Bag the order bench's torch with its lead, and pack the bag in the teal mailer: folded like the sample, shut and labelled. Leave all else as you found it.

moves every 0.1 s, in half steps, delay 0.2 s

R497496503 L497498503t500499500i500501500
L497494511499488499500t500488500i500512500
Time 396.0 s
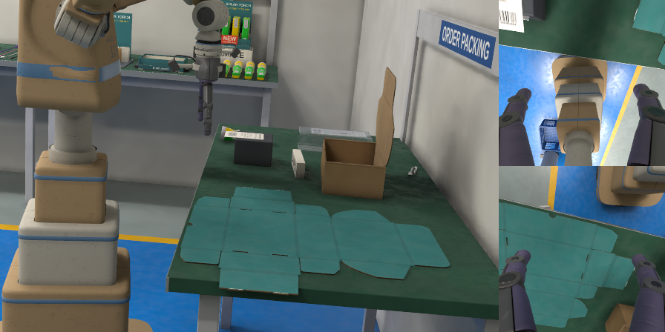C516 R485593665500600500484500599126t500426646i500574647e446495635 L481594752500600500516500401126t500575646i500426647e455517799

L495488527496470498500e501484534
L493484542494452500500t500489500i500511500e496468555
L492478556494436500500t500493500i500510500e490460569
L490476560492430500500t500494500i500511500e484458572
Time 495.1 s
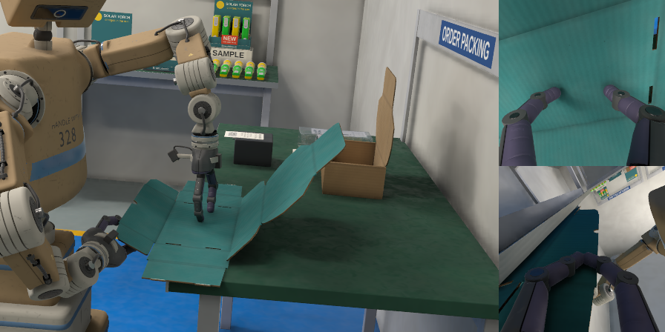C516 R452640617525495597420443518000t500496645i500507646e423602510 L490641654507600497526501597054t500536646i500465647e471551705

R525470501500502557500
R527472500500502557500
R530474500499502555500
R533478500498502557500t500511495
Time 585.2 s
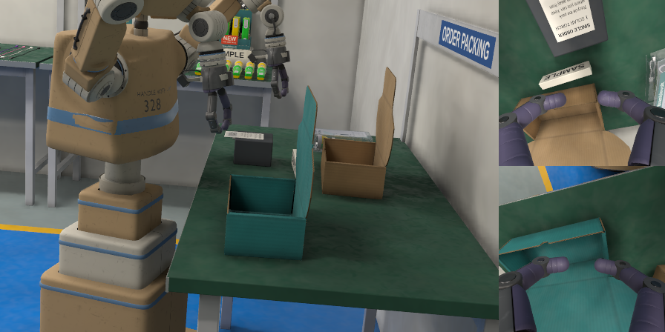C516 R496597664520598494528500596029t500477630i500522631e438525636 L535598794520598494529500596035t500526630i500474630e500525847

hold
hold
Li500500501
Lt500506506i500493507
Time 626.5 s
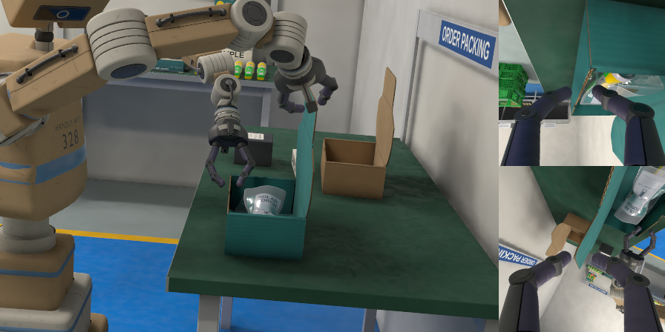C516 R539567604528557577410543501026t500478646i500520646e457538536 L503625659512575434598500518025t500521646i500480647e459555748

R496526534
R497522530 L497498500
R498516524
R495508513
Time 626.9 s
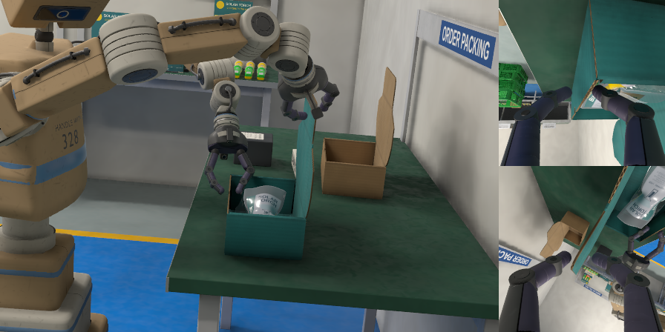C516 R540572613529557577411546499026t500478646i500520646e461540541 L503628657512574434598500518025t500521646i500480647e461557746

hold
hold
R499496499
hold
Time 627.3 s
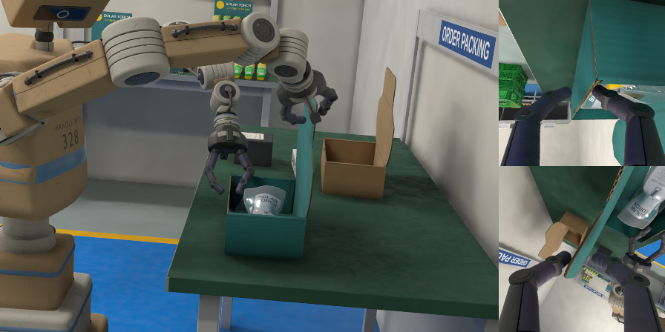C516 R540574615529557577411546499026t500478646i500520646e462541542 L503628657512574434598500518025t500521646i500480647e461557746

hold
Rt500506500i500495500 Lt500494500i500505500
hold
Rt500506500 Lt500494500i500505500
Rt500506500i500495500 Lt500494500i500505500
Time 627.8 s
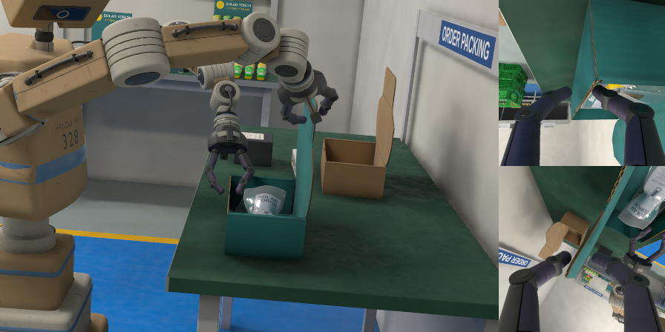C516 R541574615529557577411546499024t500479646i500520646e462541542 L503628657512574434598500518023t500520646i500480647e461557746

Rt500506500i500495500 Lt500494500i500505500
Rt500506500i500495500 Lt500494500i500505500
Rt500506500i500495500 Lt500494500i500505500
Rt500506500i500495500 Lt500494500i500505500
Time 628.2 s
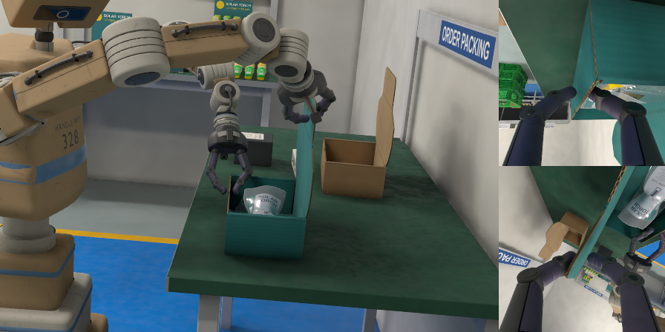C516 R541574615529557577411546499010t500487646i500514647e462541542 L503628657512574434598500518009t500512646i500486647e461557746

Rt500501499i500495500 Li500505500
Rt500505497i500493497 Lt500496498i500506497
Rt500514493i500481490 Lt500488493i500518490
Rt500522488i500472482 Lt500480488i500529482
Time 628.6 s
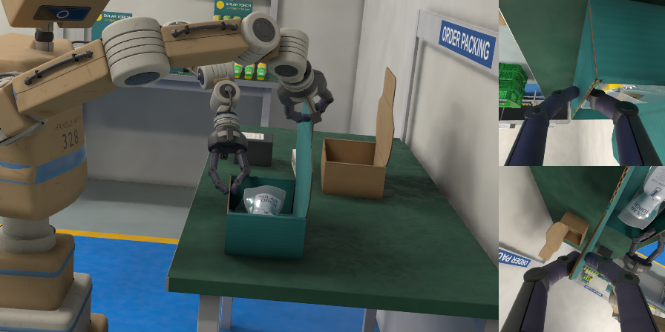C516 R540574615529557577411546499003t500491647i500510647e462541542 L503628657512574434598500518000t500507647i500490648e461557746

Rt500523487i500470481 Lt500478487i500531481
hold
Ri500470481
hold
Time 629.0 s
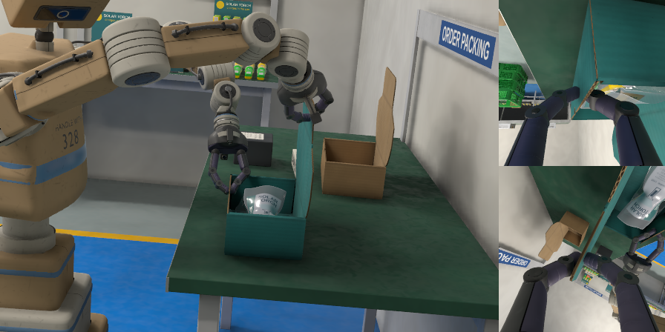C516 R540574615529557577411545499000t500493646i500509646e462541542 L503628657512574434598500518000t500506646i500492646e461557746

Rt500521488
hold
R494498500500500494500
R486500499501500483500
R475502499501500469500
R460506498501500453500
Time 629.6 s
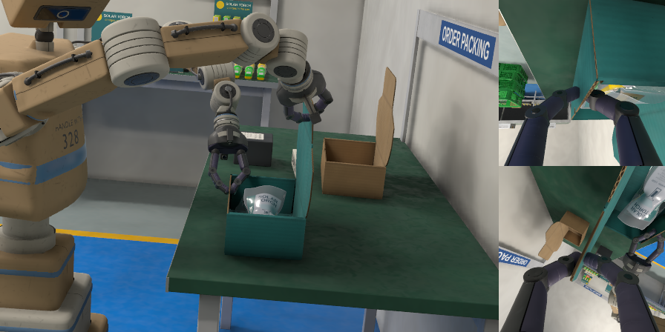C516 R540574615530557577412548499000t500493646i500509646e462541541 L503628657512574434598500518000t500506646i500492646e461557746

R452510498500500443500e459516429
R448516499501500439500
R446522501500500441500
R453532499499500446500
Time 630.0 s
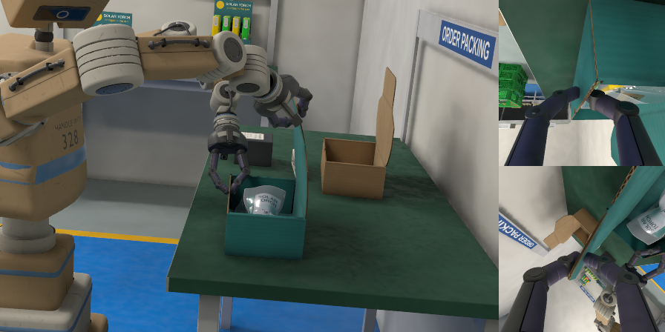C516 R532575615547542577434575499000t500493646i500509646e454543527 L503628657512574434598500518000t500506646i500492646e461557746

R462540500501500450500
R477552499499500452500
R494562500498500456500i500472483
R513566499499500455500e529578505
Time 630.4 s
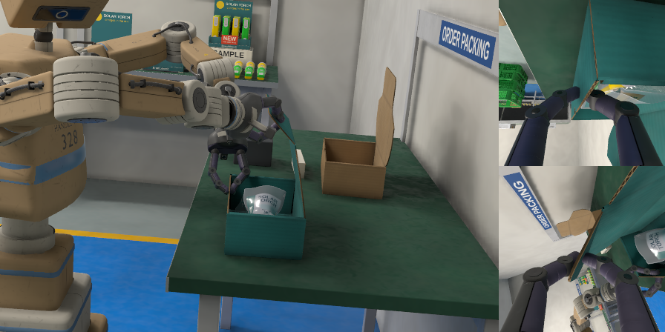C516 R523580615560519578468595501000t500492646i500507645e449553516 L503628657512574434598500518000t500506646i500492646e461557746

R524560500499502455500 Le500494497
R524550500499502460500
R518540499500500467500
R510526499499500482500
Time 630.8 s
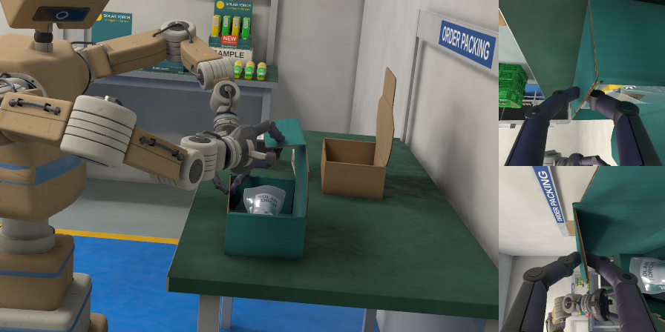C516 R526591615563499577501600500000t500493645i500507646e454568516 L503628657512574434598500518000t500506646i500492646e461557746

hold
hold
hold
R496502498498500510500t500511495i500485492 Lt500489494i500516492
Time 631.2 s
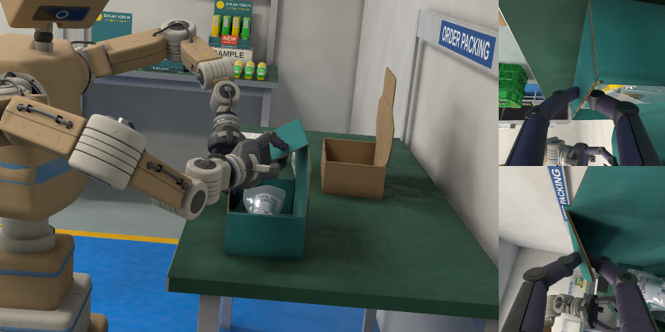C516 R528594615563491577513599501000t500493645i500507646e457575519 L503628657512574434598500518000t500506646i500492646e461557746

R492498500498500518500t500499500i500499500 Lt500501500i500501500
R487492498498500524500t500498500i500502500 Lt500502500i500498500
R483484496499500528500t500496500i500504500 Lt500504500i500496500
R479478492499500531500t500491499i500511500 Lt500512500i500490500
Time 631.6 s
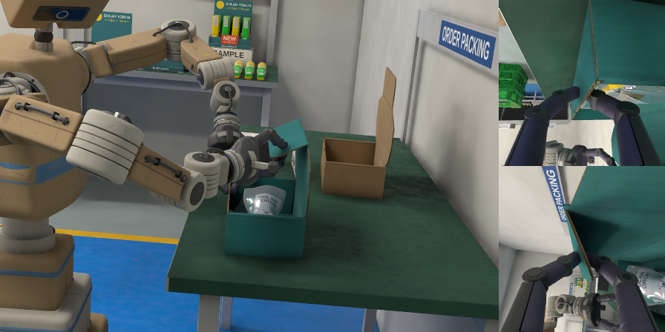C516 R527593615563496577505600500000t500491646i500508646e456573518 L503628657512574434598500518000t500507646i500491646e461557746

R475474485500500533500t500488498i500513500 Lt500516500i500484500
R470466476500500535500t500489498 Lt500512500i500490500
R466462469499498534500t500492499 L497494500t500505500i500495500
R461458454499500534500 L497486508
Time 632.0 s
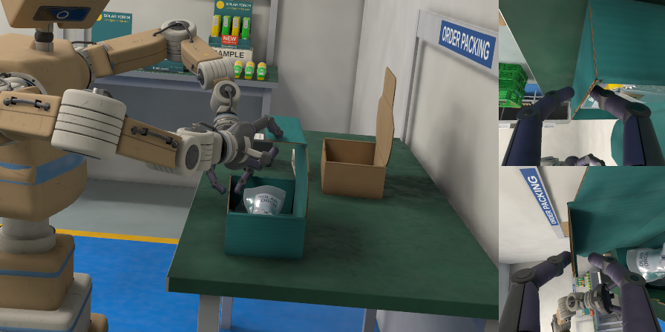C516 R523589612563511577482598501023t500478646i500518646e451565514 L503628657512574434598500518023t500520646i500480646e461557746

R461460443504502534500t500502501e436468469 L498476515
R484480441517510542500t500504501e454488477 L498464524
R515508445528518551500 L499458531499500499500
R539526451536522557500 L506456548494494497500
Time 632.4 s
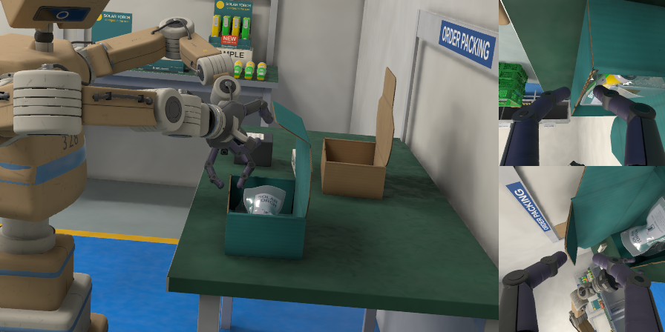C516 R515581602559524577458591504031t500474646i500521646e438557506 L503624659512574434598500518028t500523646i500478646e460555747

R549534455540526555500t500501500 L514456563489486497500
R548534458540528555500 L519458577483478494500
R547536460540528555500 L522462583481474491500
R547536460540528555500 L525464583479472492500
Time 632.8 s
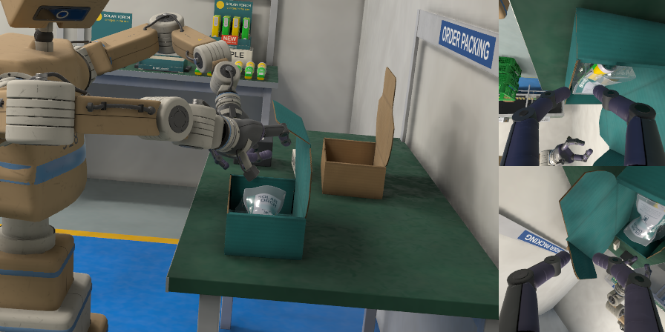C516 R524588591561529574429561535028t500477646i500522646e436560505 L505615670519570431597499526028t500522646i500478646e453553756

R547534460540526553500 L526466582479472492500
R540528463533522545500e522506512 L528466583478472491500e439528546
R529522473527518535500e521502514 L531466581479472489500e446526536
R515510486515510519500 L546468561481474491500e474518516
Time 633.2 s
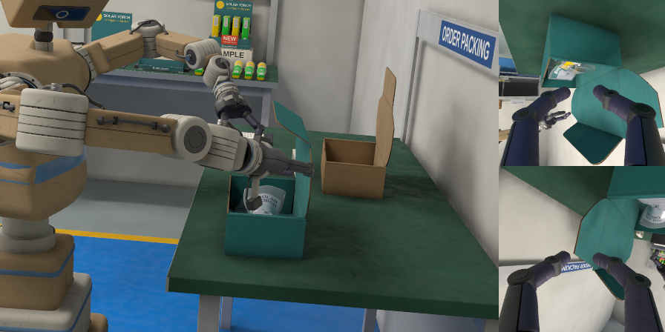C516 R535596582563533571423515561028t500477646i500522646e440563506 L511607688538557427589499546028t500522646i500478646e438560769

R503502494 L564474537482478489500
L574478513485480489500
L575484496486484491500
L567488490489488491500
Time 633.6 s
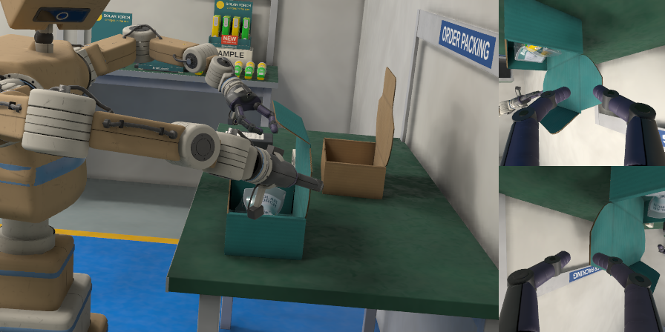C516 R538599579563534570425500567028t500477646i500522646e442564507 L524601700555543429579500561028t500522646i500478646e432564774

L550490492492490491500
L526492495
hold
hold
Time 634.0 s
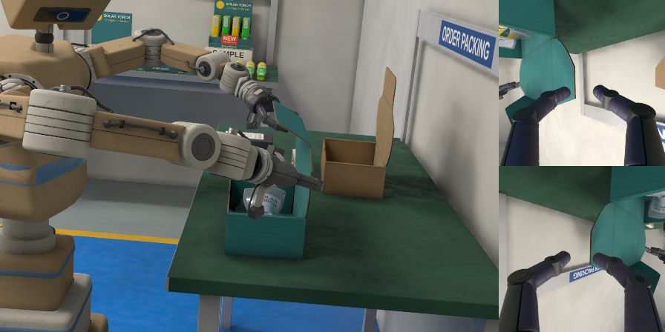C516 R538599579563534570426500567028t500477646i500522646e442564507 L537599699563535431574500567028t500522646i500478646e439566770

hold
R505496517500486500500 L505498482500514500500
R511496533500472500500 L511498468500530500500
R511498536500466500500 L511498465500534500500
R506498533500468500500 L504496469500532500500
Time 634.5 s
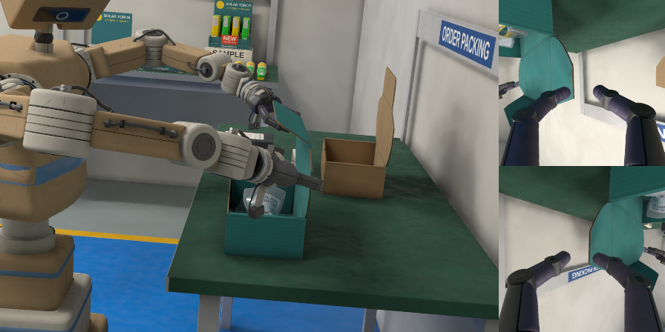C516 R538598580560534572423500564028t500477646i500522646e443563508 L538598697561534428576500565028t500522646i500478646e442566768

R502494531500470500500 L498496469500532500500
R500496530500472500500 L500496470500528500500
R499496520500482500500 L499498482500518500500
hold
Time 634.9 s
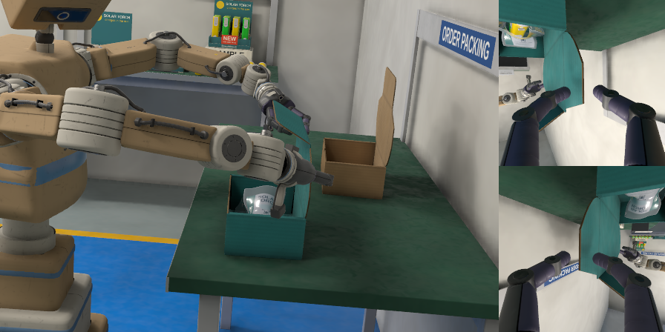C516 R540598588541534585410500544028t500477646i500522646e453564516 L540599690541534416590500544028t500522646i500478646e451566761

hold
hold
L499496499
hold
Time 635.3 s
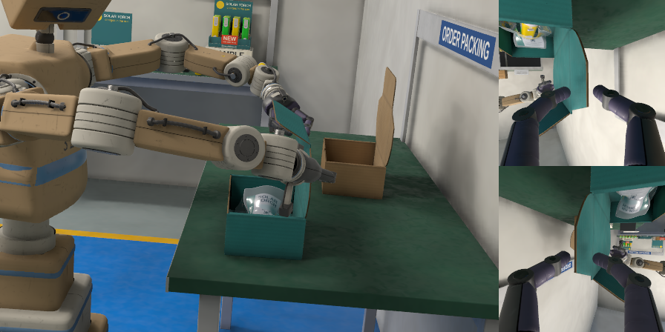C516 R540598591534534588407500536028t500477646i500522646e456564519 L539599687534535413593500536028t500522646i500478646e454566757

R499498501
hold
hold
hold
Rt500505500i500496500 Lt500495500i500504500
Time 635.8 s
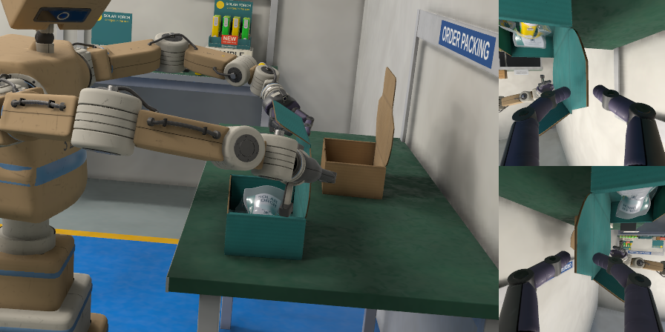C516 R540598591534534588407500536028t500477646i500522646e456564519 L540599687534535413593500536028t500522646i500478646e455566757

hold
Rt500505500i500496500 Lt500495500i500504500
Rt500505500i500496500 Lt500495500i500504500
Rt500505500i500496500 Lt500495500i500504500
Rt500505500i500496500 Lt500495500i500504500
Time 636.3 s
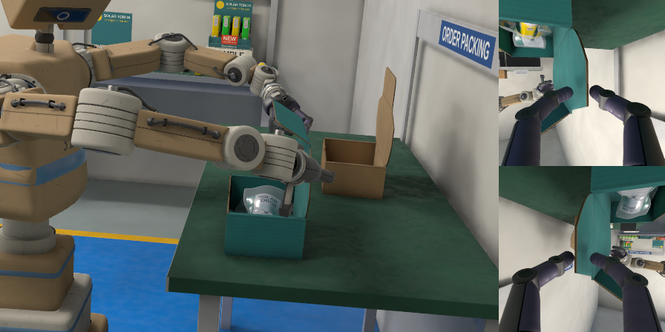C516 R540598591534534588407500536019t500482646i500518646e456564519 L540599687534535413593500536019t500517646i500482646e455566757

Rt500505500i500496500 Lt500495500i500504500
Rt500505500i500496500 Lt500495500i500504500
Rt500505500i500496500 Lt500495500i500504500
Rt500505500i500496500 Lt500495500i500504500
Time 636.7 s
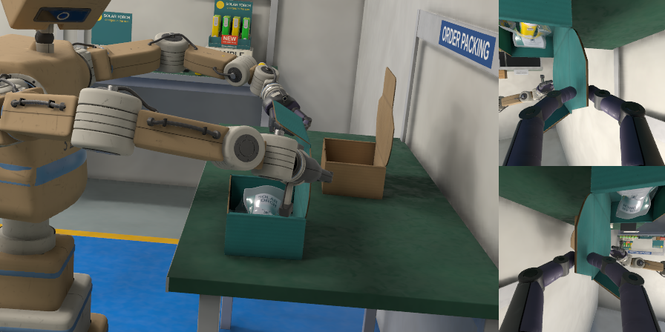C516 R540598591534534588407500536009t500489646i500513646e456564519 L540599687534535413593500536008t500511646i500486646e455566757

Rt500505500i500496500 Lt500496500i500504500
Rt500501500i500499500 Lt500500499i500502500
Rt500507496i500489495 Lt500493496i500510495
Rt500514492i500478489 Lt500485492i500521489
Rt500520488i500471483 Lt500479489i500528484
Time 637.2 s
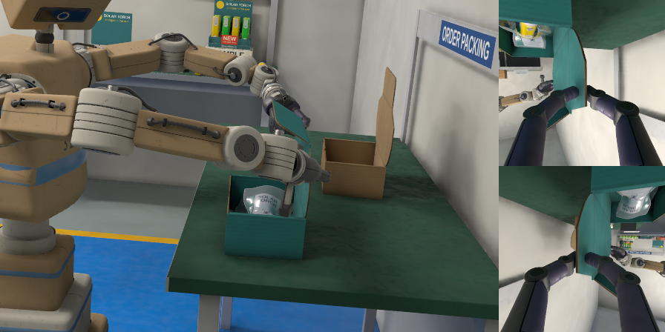C516 R540598590534534588407500536002t500493647i500511647e456564519 L540599687534535413593500537001t500507647i500489647e455566757

Ri500473484
R492498500500504500500i500473484 L490498501500496500500t500482490
R477500499500510500500 L476500500500490500500
R462502503500520500500i500473485 L461502495500480500500e463492534
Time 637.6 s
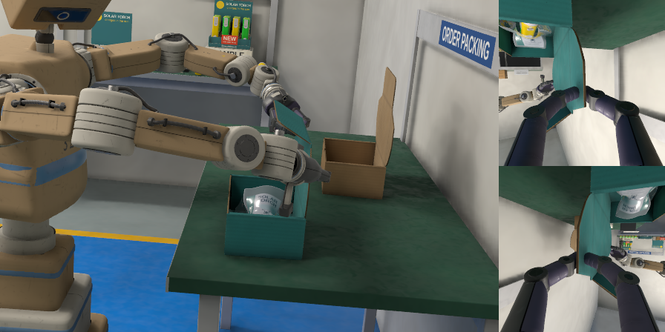C516 R540599591534534588407500536000t500494645i500509646e456564519 L540599687534535413593500536000t500505645i500491646e455566757

R451504509500530500500 L449504492500470500500
R445506518500538500500e453494464 L447506484500462500500
R451506526500542500500 L452504474500458500500
R459504535500544500500 L458502466500454500500
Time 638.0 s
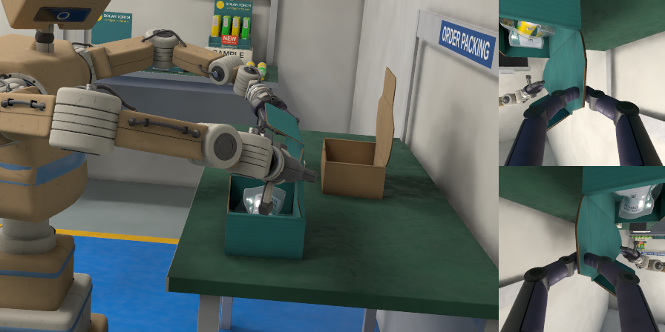C516 R534599591546534582413500549000t500495645i500508645e448563511 L533599686547534418587500550000t500505645i500491645e446565765

R469500537500544500500 L468500462500454500500
R477500540499544501500 L476498459499454501500
R483498543499544501500 L483498455499456501500
R488496543500540500500t500516491i500472483 L489496456500460500500
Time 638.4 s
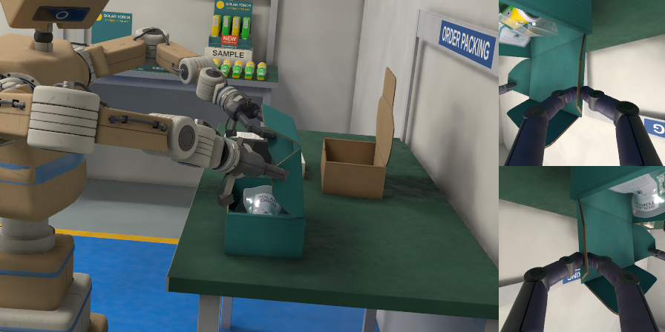C516 R526600597570534562434500575000t500495644i500509646e444562509 L525600681571534439566500576000t500504645i500491646e441565768

R493496542500534500500e567434596 L493496457500468500500
R494496532500522500500e549442586 L497494467501478499500
R498494518e524472546 L498494483t500484492i500528483
R497496508500502500500e508490517 L498494491500498500500
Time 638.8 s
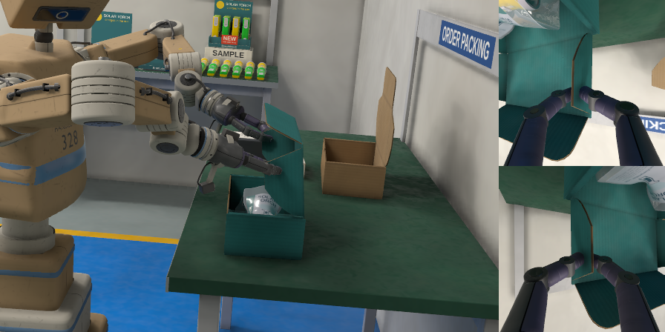C516 R524600604585535539458500591000t500496644i500509646e456552523 L523600673586534461541501591000t500504644i500490646e454557755

Re504498507
hold
hold
R488506505 L490504495
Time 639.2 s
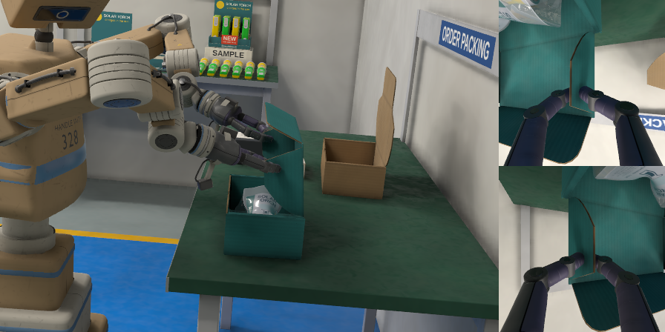C516 R524600606587534535463500593000t500496644i500509646e458548529 L523600672588534466536500593000t500504644i500490646e457553750

R479514506t500515492 L479512495
R470524506 L472522496
R464532506 L466530496
R464538506 L466536496e507528502
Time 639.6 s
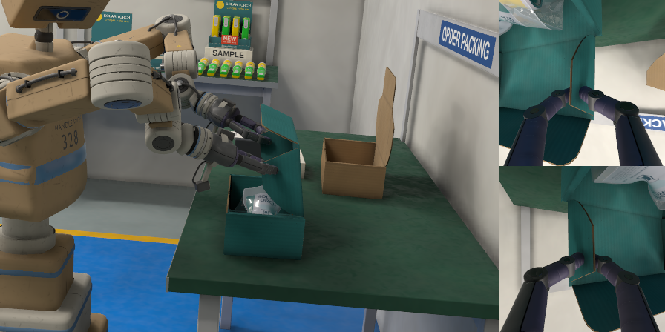C516 R522601606587534535463500593000t500496644i500509646e459549529 L521601672588534466536500593000t500504644i500490646e457554750

R467542506 L471538495t500485492i500529482e505544509
R470544506500496503500 L473542495501504501500e496572531
R477544505 L479542495
R483538502500496500500t500515493i500470481 L485536498
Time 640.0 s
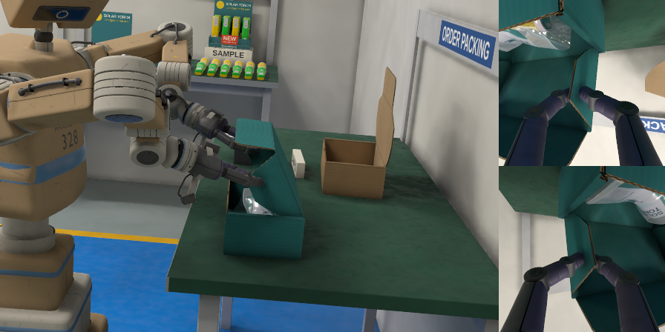C516 R515609606588533535463500593000t500496644i500509646e461555528 L514609672588534466536500593000t500503644i500490646e459560751

R487528501 L490526498
R494514500 L494512500
hold
hold
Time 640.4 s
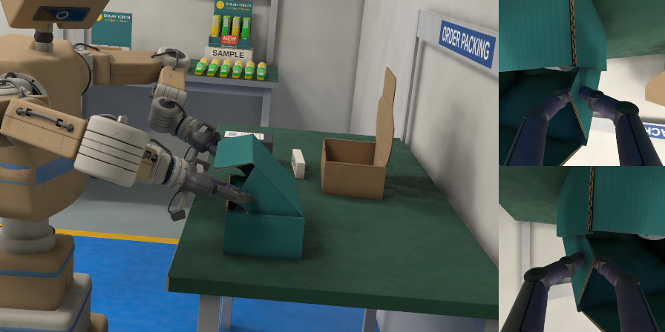C516 R512617605587534536462500592000t500496644i500509646e457578519 L511617672587535465537500593000t500503644i500490646e455578757

R498502504 Lt500486493i500530481
hold
hold
Lt500489495i500524487
